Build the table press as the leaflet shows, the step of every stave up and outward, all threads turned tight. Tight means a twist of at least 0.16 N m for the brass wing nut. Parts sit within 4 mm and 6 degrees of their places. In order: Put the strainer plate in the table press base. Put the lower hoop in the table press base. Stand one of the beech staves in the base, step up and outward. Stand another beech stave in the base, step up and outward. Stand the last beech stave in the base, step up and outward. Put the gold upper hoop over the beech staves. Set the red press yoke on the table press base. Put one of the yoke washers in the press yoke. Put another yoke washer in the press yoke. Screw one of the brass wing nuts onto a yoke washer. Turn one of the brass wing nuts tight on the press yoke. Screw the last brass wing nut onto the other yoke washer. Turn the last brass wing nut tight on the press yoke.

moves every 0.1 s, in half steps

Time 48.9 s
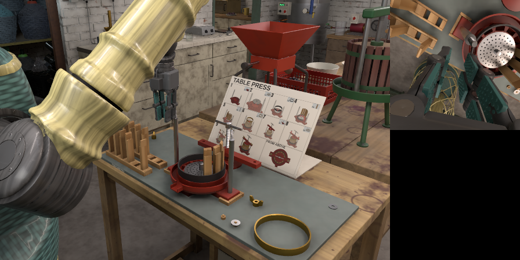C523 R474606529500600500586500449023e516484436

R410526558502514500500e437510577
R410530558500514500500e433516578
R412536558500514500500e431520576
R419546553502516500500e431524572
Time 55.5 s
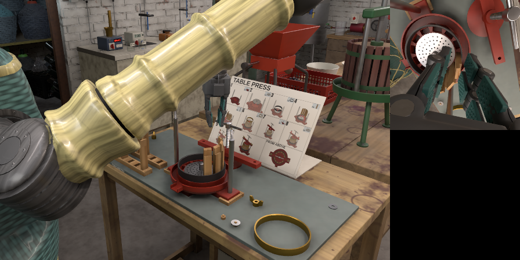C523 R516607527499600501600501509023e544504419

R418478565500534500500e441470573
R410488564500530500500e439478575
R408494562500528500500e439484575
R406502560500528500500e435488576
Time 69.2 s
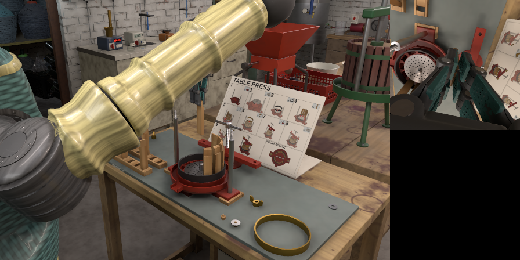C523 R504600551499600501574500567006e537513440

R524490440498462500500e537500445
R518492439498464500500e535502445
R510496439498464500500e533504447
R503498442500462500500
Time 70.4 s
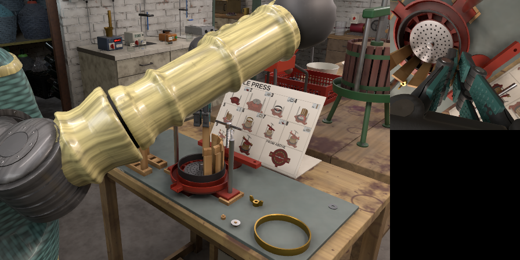C523 R507613530500600501525500597006e551520423

R498514500
hold
hold
R500510502
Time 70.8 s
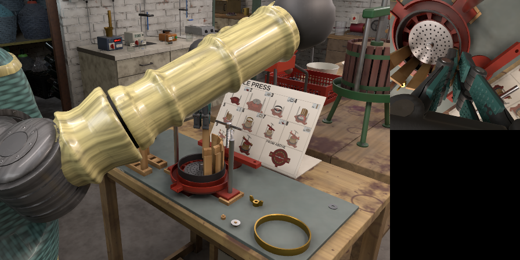C523 R507614530500600501525499597006e551521423

R502520504
R502524502498500500500
R500524500
R498524500
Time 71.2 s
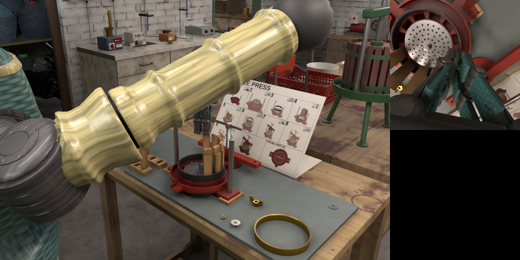C523 R507619530500600500525500597006e551522425

R498522500e506516505
R498514500e506514503
Re502506500
R500500500
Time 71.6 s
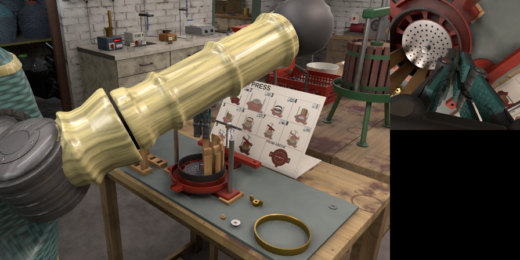C523 R507622530500600500525500597006e552525426

hold
R500500500500500502517
hold
R498500500500500500500
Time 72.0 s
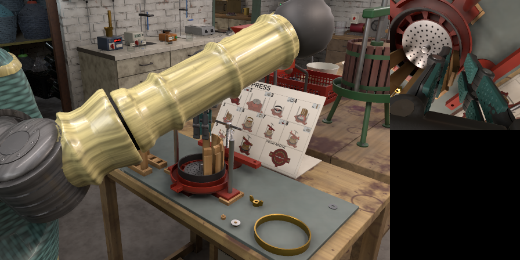C523 R507622530499600500525500597023e552525425

hold
R500496500
R500482500
R500466502500498500500
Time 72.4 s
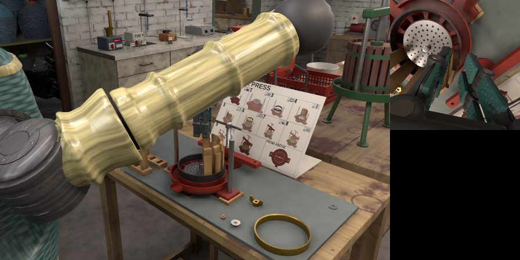C523 R507619530499600500525500597023e552524425

R495468510500490500500
R488478523500480500500
R472486546500472500500
R454490566500470500500e468506565
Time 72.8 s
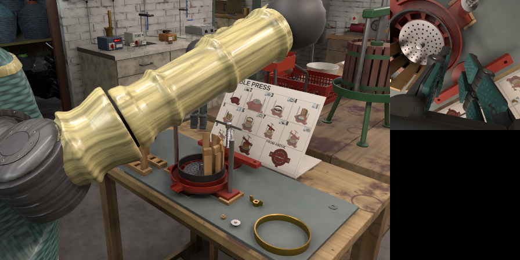C523 R503614537499600500508500600023e549522429

R433494570500470498500e461512577
R420498567502470498500e457510574
R412500558502474500500e453506570
R409500548502476500500e452504566
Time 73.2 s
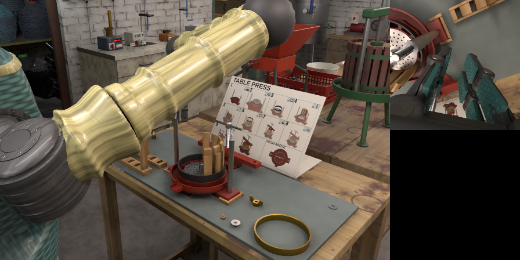C523 R486614551499600500487500599023e540524446

R404502539502478500500e450504562
R399502533500478500500e451504558
R397504527500478500500e449504556
R399504523502480500500e449502552
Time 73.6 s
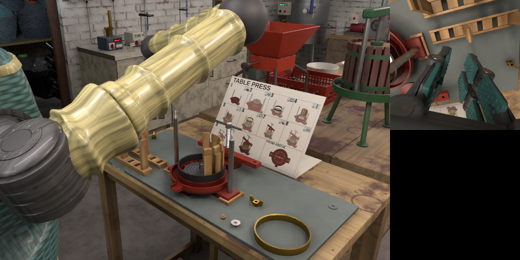C523 R463615558500600500471500596023e528525459

R398504519502480500500e449504550
R398504515502478500500e447504547
R396508513500478500500e445508547
R397508511500478502500e443510547
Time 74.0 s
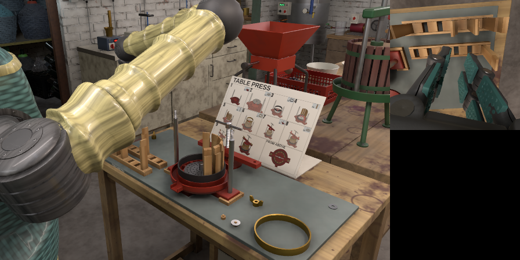C523 R441616561500600500456500590023e516526470

R399512511502474502500e444512545
R401516509502470500500e444516543
R415520510500468500500e448522539
R435526510500470500500e459524532
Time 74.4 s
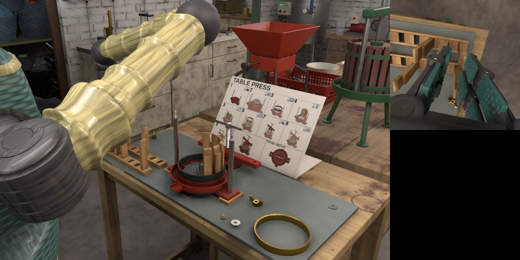C523 R423619563500600500439500579023e504530480

R461536507502476502500e478528522
R484540503502482502500e493526513
R498536500500490500500e499522508
R500528500e502516504
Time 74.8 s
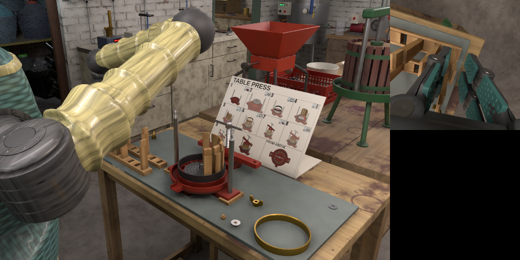C523 R417627564500600500428500570023e500535483

R500516500
hold
hold
R500498500502500500477
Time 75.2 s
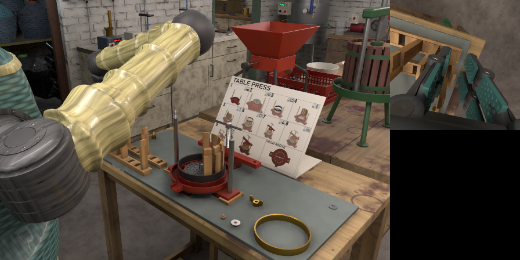C523 R417630564500600500428500570023e500536484

hold
hold
hold
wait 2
R500470500
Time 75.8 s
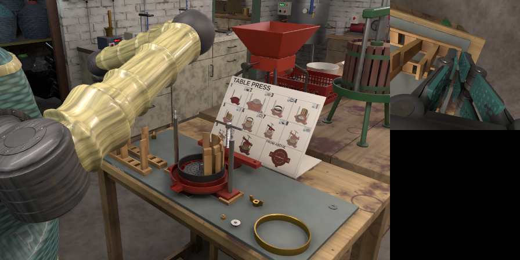C523 R417629564500600501428499570006e500536484

R504442502500504500500
R521424508500514500500e510466483
R545424514498524500500e520470478
R570432520498526500500e531470471
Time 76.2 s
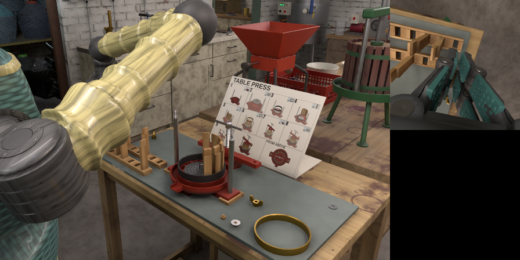C523 R422615566500600501436499576006e503529480

R587446518500524500500e537474467
R595456511500524500500e546480462
R600464501500522500500e550484458
R603472491500520500500e554484455
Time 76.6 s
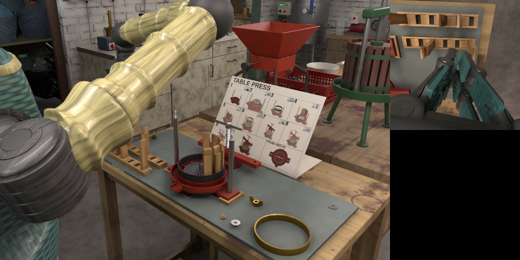C523 R443605568499600501450499587006e512524472

R604476481500522500500e557484449
R601478467500522498500e559484443
R596482457498520498500e560486437
R591484446498520500500e561484431
